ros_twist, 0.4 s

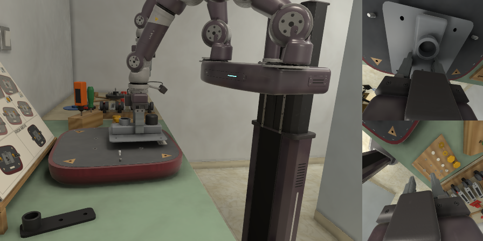R 298 -412 1073, 0 0 -100, 71 -70 0, 40. L 403 -103 911, 0 -1 -100, -14 -99 1, 50. Base. Camera 641 777 1156, -40 -89 -23, -91 40 4

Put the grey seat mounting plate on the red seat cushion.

right_twist: {linear: {x: -0.001, y: 0.001, z: 0.000}, angular: {x: 0.00, y: 0.00, z: 0.00}}
right_gripper: {position: 0.040}
left_twist: {linear: {x: 0.023, y: -0.003, z: -0.001}, angular: {x: 0.00, y: 0.00, z: 0.00}}
left_gripper: {position: 0.040}
cmd_vel: {linear: {x: 0.000, y: 0.000}, angular: {z: 0.000}}
